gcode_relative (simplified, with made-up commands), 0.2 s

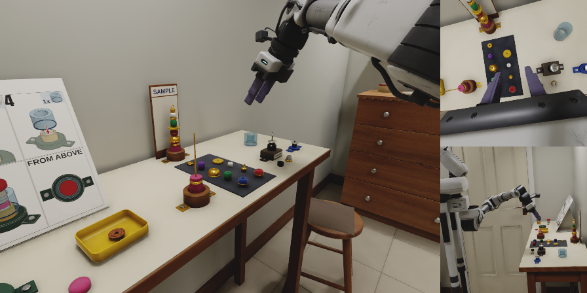R 696 2 205, 50 -10 -86, -22 -97 -2, 42. Camera 479 622 291, 44 -84 -32, -89 -46 0

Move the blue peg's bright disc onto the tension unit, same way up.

G91 G1 X-13.1 Y-44.1 Z-9.4 A0.1 B0.8 C-4.8 S42.1
